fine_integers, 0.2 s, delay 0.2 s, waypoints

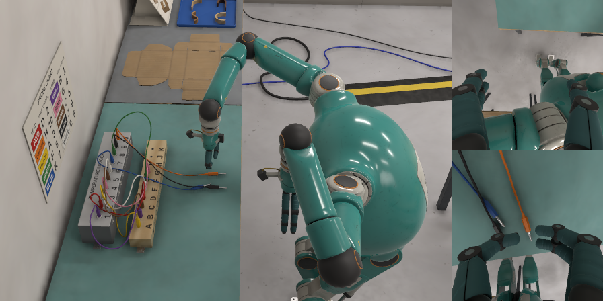R 455 -154 64, 0 0 -100, -12 -99 0, 22, tips 0 -20 129, 12 19 130, -12 19 131. L 224 291 350, 0 0 -100, 0 -100 0, 126, tips 0 75 145, 12 -74 147, -12 -74 147. Base. Camera 344 1255 1449, 3 -73 -69, -100 -4 0
45484,-15360,6394,31325,-1858,-59,2217,0,-2008,12938,1151,1896,13021,-1152,1940,13107,22377,29074,34986,31367,6,-56,12610,0,7513,14545,1151,-7406,14654,-1152,-7406,14654,0,0,0

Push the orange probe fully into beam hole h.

45491,-15318,3373,31373,567,-50,2221,0,-2056,12928,1152,1923,13111,-1151,1947,13102,22363,29045,34952,31408,9,-1,12610,0,7515,14544,1151,-7406,14654,-1151,-7406,14654,7,49,0
